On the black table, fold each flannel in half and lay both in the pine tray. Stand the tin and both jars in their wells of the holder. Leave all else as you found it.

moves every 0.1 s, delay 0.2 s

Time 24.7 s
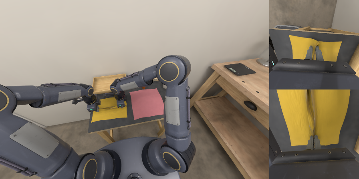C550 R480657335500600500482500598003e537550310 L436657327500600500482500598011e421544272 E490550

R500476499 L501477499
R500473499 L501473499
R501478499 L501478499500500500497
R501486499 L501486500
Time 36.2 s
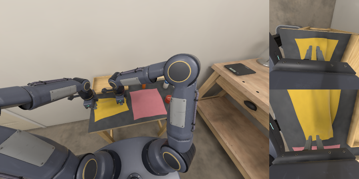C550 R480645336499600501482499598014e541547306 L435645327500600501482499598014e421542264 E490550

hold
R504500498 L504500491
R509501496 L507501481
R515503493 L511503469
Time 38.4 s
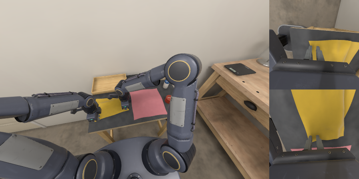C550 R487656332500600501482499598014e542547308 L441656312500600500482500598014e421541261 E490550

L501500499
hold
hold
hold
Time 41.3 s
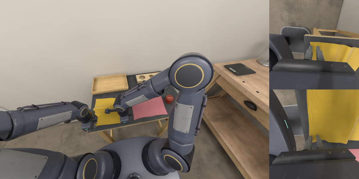C550 R488657309499600501482499598014e542542298 L438657299500600501482499598014e421539251 E490550

R501493498 L500493499
R501485499 L500485500
R499476504 L501475504
R497471510 L500470511
R493477524 L499477526
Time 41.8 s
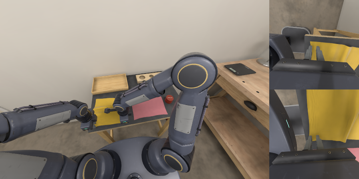C550 R488654309500600501482499598014e544541297 L438654299500600500482500598014e421539248 E490550

R490488538499501500500 L498488540
R487497548 L497496550499501500500
R487499548499500499500 L496499550
R490500537 L497500539500500500500
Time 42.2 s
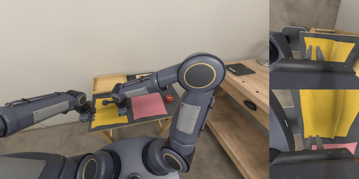C550 R485645318500600500482500598014e546542299 L437645310500600500482500598014e421539250 E490550

R493500525 L499500526
R497500512 L500499513
R499499503
hold
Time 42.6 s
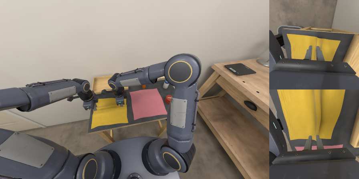C550 R481645334501600499482501598014e541547306 L436645326500600499482501598014e421541264 E490550

hold
hold
R501500506 L499500510
R502501513 L497501523
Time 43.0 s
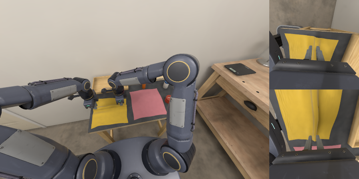C550 R480645335501600499482501598014e541547307 L436645327500600500482500598014e421542265 E490550

R504503523 L495502539
R504505527 L494504546
R504512523 L494512540
R503519514 L496519526
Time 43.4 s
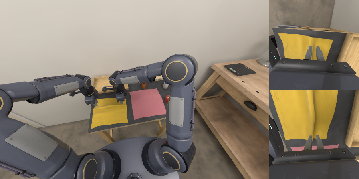C550 R481646340501600499482501598014e541549309 L434646336500600499482501598014e421544272 E490550

R502521505 L498521512
R501517501501500501500 L500517503
R501510499 L501509499
L501503498
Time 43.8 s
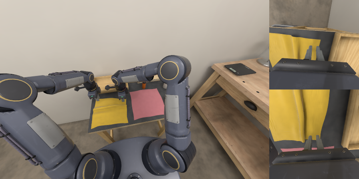C550 R482653347501600499482501598014e539553314 L432653348500600499482501598014e420550284 E490550

hold
hold
hold
R500500500 L500500500
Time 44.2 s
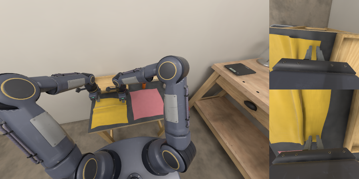C550 R482655347500600500482500598014e538553314 L432655348500600500482500598014e420551285 E490550

R499500501 L500501500
R499501500 L500502500
R500501499 L501501499
R501501499 L501501499
R501501499
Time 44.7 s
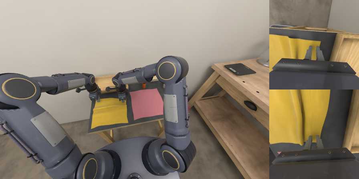C550 R481656347500600500482500598014e538554315 L432656348500600500482500598014e420551286 E490550

R501501499 L500501499
R501501499
hold
L501500499
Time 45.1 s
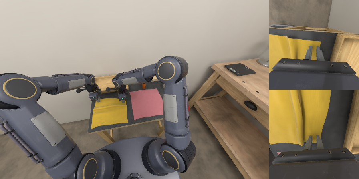C550 R481656347500600500482500598014e538554315 L432657348500600500482500598014e420552286 E490550

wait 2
R500500499
hold
R500501499 L501500499
R501501500 L501501499
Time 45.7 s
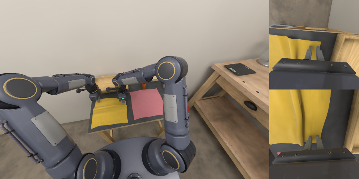C550 R481657347500600500482500598014e538554315 L432657348500600500482500598014e420552286 E490550

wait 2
R500501500 L500501500
R500501504 L499501501
R499501509 L497500502
R497501516 L495501505
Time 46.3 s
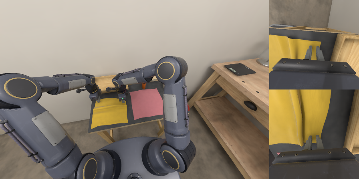C550 R481657348500600500482500598014e537554315 L432657349500600500482500598014e420552287 E490550

R496501522 L493501506
R495501524 L492501507
R495501523 L492501507
R497501519 L493500506
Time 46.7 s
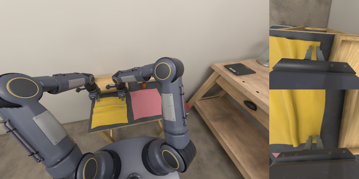C550 R480657355500600499482501598014e536557318 L430657351500600499482501598014e420553288 E490550

R498501515 L495501504
hold
hold
R501501501
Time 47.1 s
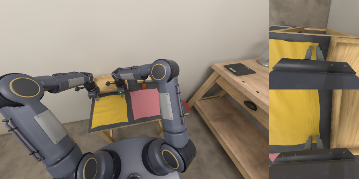C550 R478657361500600499482501598014e534561321 L428657353500600499482501598014e419554289 E490550

L499501500
R501499501 L499499500
R501494501 L499494500
R501486499 L499486499
R501475494501500500500 L502474495
R501470488 L504469489
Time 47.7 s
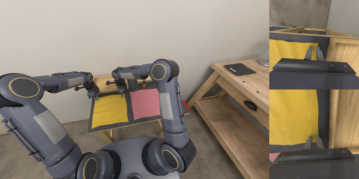C550 R478656362500600499482501598014e534561321 L428656352500600499482501598014e419554288 E490550

R502477475 L508476476
R503487462 L512486463
R503494452 L514494454
R504498451 L514498452501499500500
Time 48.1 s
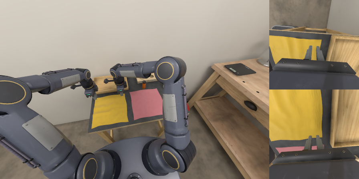C550 R479646355500600500482500598014e537555316 L430646346500600500482500598014e420549280 E490550

R504500460 L512500461
R503500473 L508499474
R501500486500500499500 L505500487
L502500496
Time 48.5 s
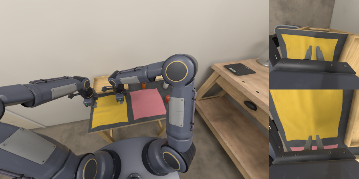C550 R480645338500600501482499598014e540548308 L435645329500600501481499598014e420542267 E490550

R501500499500500500500
hold
hold
hold
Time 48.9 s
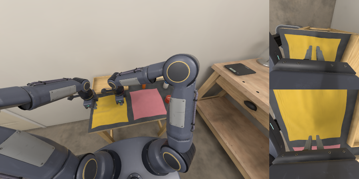C550 R480645336501600501482499598014e541547306 L435645327500600501482499598014e421542264 E490550

R500503499500500500540 L501503499500500500540
R501508499500500500540 L501508498500500500540
R502514499500500500540 L501514498500500500540
R502518499500500500540 L502518498500500500540
R502517498500500500540 L502517498500500500540
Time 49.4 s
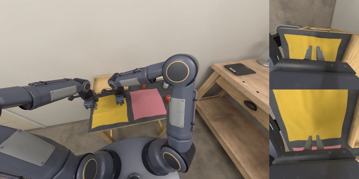C550 R480647335501600501482500598014e540547307 L436647327500600501482499598021e420542265 E490550

R501512498500500500540 L502512498500500500537
R501505499500500500533
L501501499
hold
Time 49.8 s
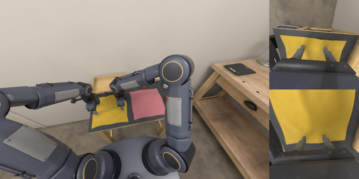C550 R481654335501600500482500598065e538549309 L436653327500600500481500598074e420543269 E490550

hold
hold
R500502499 L500502499
R500506499500499501500 L500506498500499500500
R500508500500498501500 L501508498
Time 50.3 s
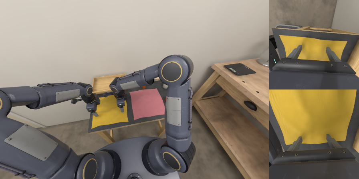C550 R481654335501600500482500598087e538549309 L436654327500600500481500598087e420543270 E490550

R501506500 L501506499
R501504499 L501504499
R501503499 L500502499
R501503499 L501502499
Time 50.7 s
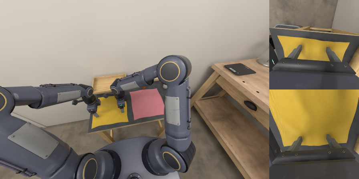C550 R480657335500600500480500598087e537550310 L436657326500600500481500598087e420544271 E490550

L501503499
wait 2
R501503499500500500490 L501503499500500500490
R501503499500500500490 L501503499500500500490
R501503499501500500490 L501503499500500500490
hold
R501503500500500500490
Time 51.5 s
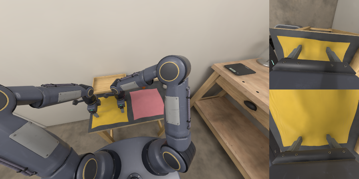C550 R480657336500600500480500598087e537551311 L436657327500600500481500598087e420544272 E490550

R501503500500500500490
R501503500501500500490
R501503500501500500490 L500503499500500500490
R501503500500500500490 L500503499500500500490
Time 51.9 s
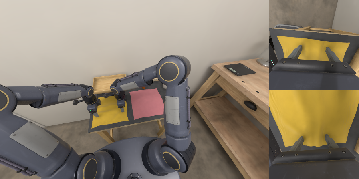C550 R480657336500600500480500598077e537551311 L436657327500600500481500598078e420544273 E490550

R501503501500500500490 L500503499500500500490
R501503500501500500490
R501503499501500500490
R501503499500500500490
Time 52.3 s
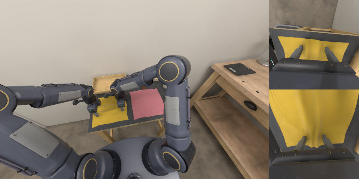C550 R480657336500600500480500598058e537551311 L436657327499600500481500598078e420544273 E490550

R501503500500500500490
R501503501500500500490 L501503499500500500490
R501503500500500500490 L501503499500500500490
R501503500500500500490 L501503499500500500490
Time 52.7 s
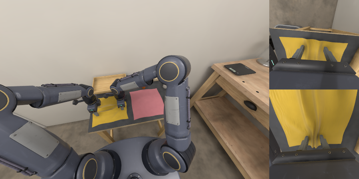C550 R480657335500600500480500598039e537551311 L436657327499600500481500598069e420544273 E490550

R501503499500501500490 L500503499500500500490
R501503499500501500490 L500503498500500500490
L500503498500499500490
L500503498500499500490
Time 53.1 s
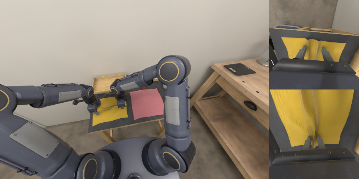C550 R480657336500600500480500598021e537551311 L436657327499600500481500598054e420544273 E490550

L501503499500500499490
L501503499500500499490
L501503499500500500490
L501503498500500500490
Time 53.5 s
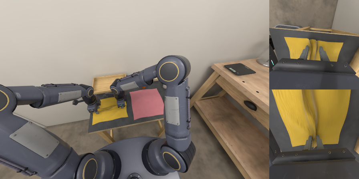C550 R480657336500600500481500598014e537551311 L436657327500600500480500598036e420544273 E490550

L500503498500500500490
hold
L500503499500500500497
hold
